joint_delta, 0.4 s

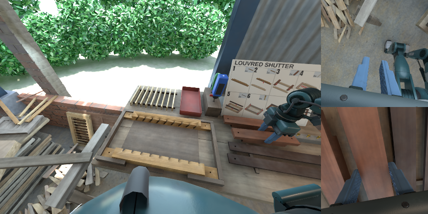R joints 92 95 -106 103 -93 76 -65, 333 -516 47, 0 0 -100, -96 29 0, 50. L joints 118 100 -97 134 -79 108 -144, 260 385 204, 0 0 -100, 0 -100 0, 20. Torso joints 410. Base. Head -9 43. Camera 111 -13 493, 72 -11 -68, -15 -99 0

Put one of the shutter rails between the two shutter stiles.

R519488562565512581518490 L500500500499499500499500 B500500500
